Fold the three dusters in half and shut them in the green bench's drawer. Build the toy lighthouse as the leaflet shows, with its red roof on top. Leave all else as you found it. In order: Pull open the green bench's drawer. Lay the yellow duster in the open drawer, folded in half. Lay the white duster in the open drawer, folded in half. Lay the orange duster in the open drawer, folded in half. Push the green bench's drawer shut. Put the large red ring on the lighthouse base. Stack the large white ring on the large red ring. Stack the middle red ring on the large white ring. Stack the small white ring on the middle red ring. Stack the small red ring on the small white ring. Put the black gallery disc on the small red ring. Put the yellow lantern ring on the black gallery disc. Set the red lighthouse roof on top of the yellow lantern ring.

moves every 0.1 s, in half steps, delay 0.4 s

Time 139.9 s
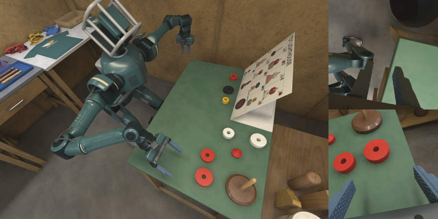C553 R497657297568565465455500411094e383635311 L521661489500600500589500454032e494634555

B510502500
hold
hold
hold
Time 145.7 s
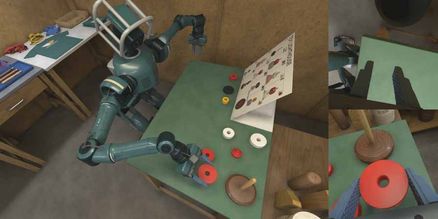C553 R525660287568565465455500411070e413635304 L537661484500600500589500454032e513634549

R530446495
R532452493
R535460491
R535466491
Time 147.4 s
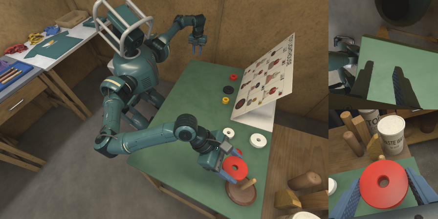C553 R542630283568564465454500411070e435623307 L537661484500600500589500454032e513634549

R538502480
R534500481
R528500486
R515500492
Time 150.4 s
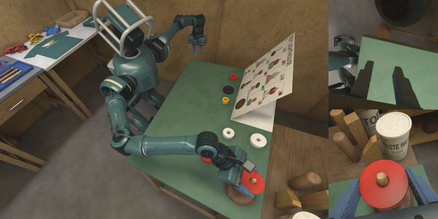C553 R557644276568565465454500411070e448628310 L537661484500600500589500454032e513634549

R500524500
R499514499
hold
hold
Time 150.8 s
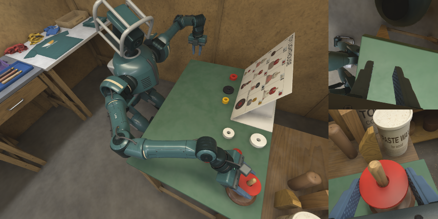C553 R557652276568565465454500411070e447631309 L537661484500600500589500454032e513634549

hold
R500510500
R500522503
R499534501
R500538500
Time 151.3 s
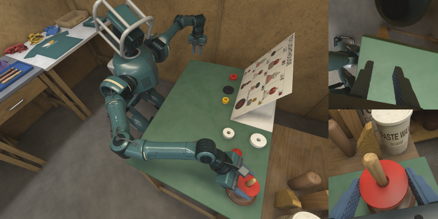C553 R557655275568565465454500411070e446632308 L537661484500600500589500454032e513634549

R500540500
R500540500
R499536501
R499528501
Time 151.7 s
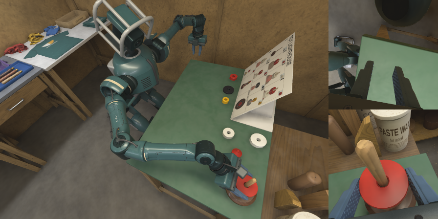C553 R557660276568564465454500411070e446634308 L537661484500600500589500454032e513634549

R499514501
R500504500
hold
hold
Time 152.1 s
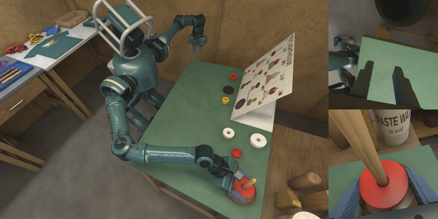C553 R557668276568564465454500411070e445637308 L537661484500600500589500454032e513634549

R500502500
R500504500
R500506500
R500508500
R500508500
R500506500
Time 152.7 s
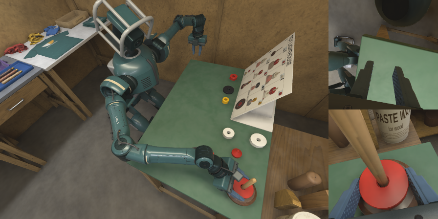C553 R556669276568565465454500411070e445638308 L537661484500600500589500454032e513634549

hold
hold
R500504500500500500512
hold
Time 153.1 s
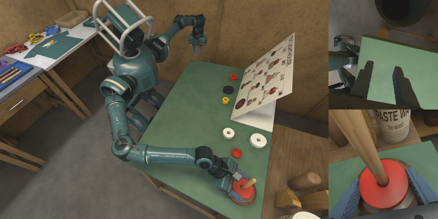C553 R557670276568564465455500411070e445638308 L537661484500600500589500454032e513634549

R500502500
hold
hold
hold
hold
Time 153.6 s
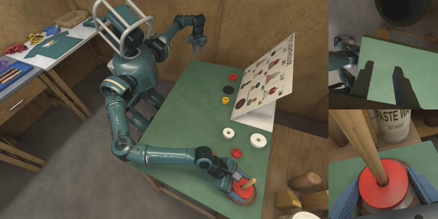C553 R557671276568564465455500411079e445639307 L537661484500600500589500454032e513634549

R487490506
R474480513
R466470516
R465468521
R466468525e464484492
R471470531e471482494
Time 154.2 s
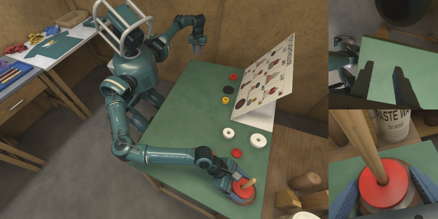C553 R556670276568564465455500411082e444638307 L537661484500600500589500454032e513634549

R493478544500496500500
R517486555500494500500
R536496567501492501500
R544496571501490501500
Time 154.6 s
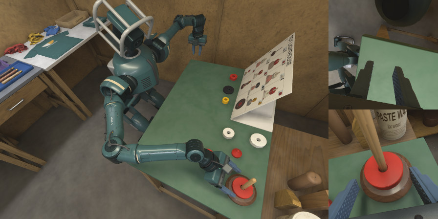C553 R548664280568564465454500411082e436636305 L537661484500600500589500454032e513634549

R547498574500490500500
R547498574500490500500
R547498574500490500500e547490517
R550500568500490500500e550492520
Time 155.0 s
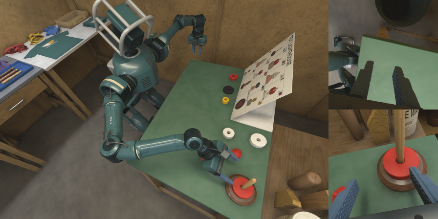C553 R550660291569564468458500409082e437634305 L537661484500600500589500454032e513633549

R555504559500490500500e552496523
R559508549500490500500
R560510540500492500500
R557512537500492500500
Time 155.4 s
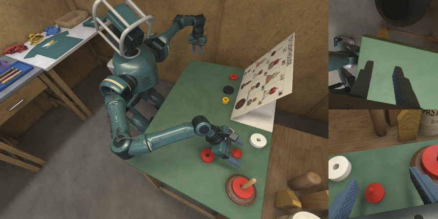C553 R560660307571564473465500407082e447633308 L537661484500600500589500454032e513634549

R553510533499492499500
R548510530500494497500
R542508524501494499500
R534506520500494500500
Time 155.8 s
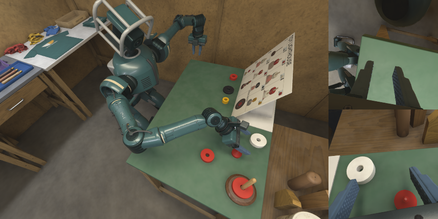C553 R572661318573565478471500404082e459633314 L537661484500600500589500454032e513634549

R520502514
hold
R501500499
hold
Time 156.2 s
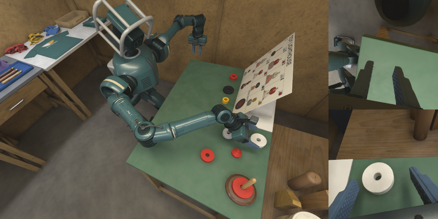C553 R582663324574564482476500403082e468634320 L537661484500600500589500454032e513634549

hold
R504508499
R510518499
R516528500
